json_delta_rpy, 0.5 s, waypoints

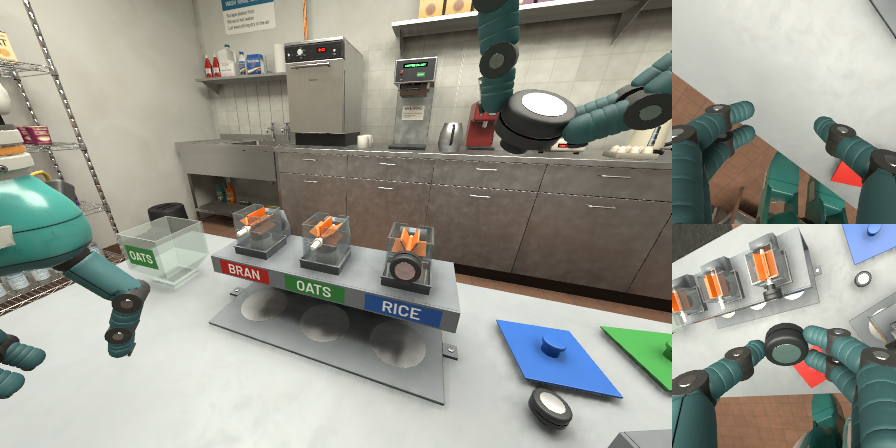R 362 -124 353, 34 14 -93, -51 -81 -31, 31, tips 0 -24 145, 12 24 146, -12 25 146. L 344 223 164, 1 1 -100, 33 -94 -1, 50, tips 0 34 145, 12 -33 147, -12 -33 147. Base. Head 0 23. Camera 201 0 340, 92 0 -39, 0 -100 0

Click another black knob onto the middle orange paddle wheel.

{"right": {"position": {"x": 81.0, "y": 80.0, "z": 18.9}, "rotation": {"roll": 4.5, "pitch": -24.6, "yaw": -12.4}, "grip": 0.13, "thumb": {"thumb_x": 0.0, "thumb_y": 7.8, "thumb_z": -2.1}, "index": {"index_x": 0.0, "index_y": -5.4, "index_z": -1.2}, "middle": {"middle_x": 0.0, "middle_y": -7.7, "middle_z": -2.0}}, "left": {"position": {"x": 0.2, "y": -0.5, "z": -0.4}, "rotation": {"roll": -0.1, "pitch": 0.0, "yaw": 0.0}, "thumb": {"thumb_x": 0.0, "thumb_y": 0.0, "thumb_z": -0.1}, "index": {"index_x": 0.0, "index_y": 0.0, "index_z": 0.1}, "middle": {"middle_x": 0.0, "middle_y": 0.0, "middle_z": 0.1}}, "base": {"forward": 0.0, "left": 0.1, "turn_left": 0.0}}
